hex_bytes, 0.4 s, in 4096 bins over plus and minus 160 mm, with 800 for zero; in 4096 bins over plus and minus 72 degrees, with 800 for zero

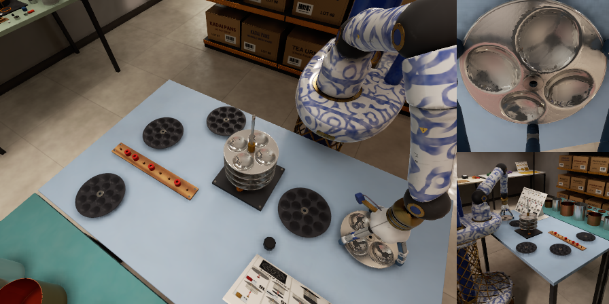R 389 714 197, 1 100 0, 99 -1 14, 142, tips 0 -85 145, 74 43 144, -74 43 145. Base. Camera 1515, -2 82 58, 100 3 0

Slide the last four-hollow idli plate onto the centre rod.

8037FA84280080080001C8007FB80378D7BB8318697C882C800800800
